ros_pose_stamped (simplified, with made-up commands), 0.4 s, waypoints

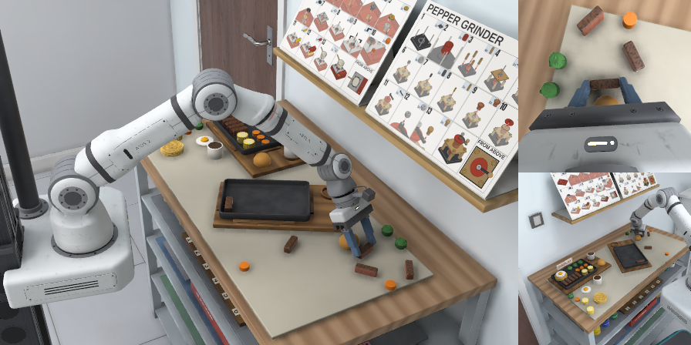R 755 -152 885, 27 -42 -87, -84 -54 -1, 56. Base. Camera 180 -1333 1968, 20 81 -55, 97 -24 0
pose: {position: {x: 0.7546, y: -0.1522, z: 0.8847}, orientation: {x: 0.846, y: -0.466, z: 0.228, w: 0.123}}
gripper: {position: 0.0557}
base: {forward: 0.0000, left: 0.0000, turn_left: 0.000}

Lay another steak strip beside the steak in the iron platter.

pose: {position: {x: 0.7549, y: -0.1523, z: 0.8933}, orientation: {x: 0.846, y: -0.466, z: 0.229, w: 0.122}}
gripper: {position: 0.0508}
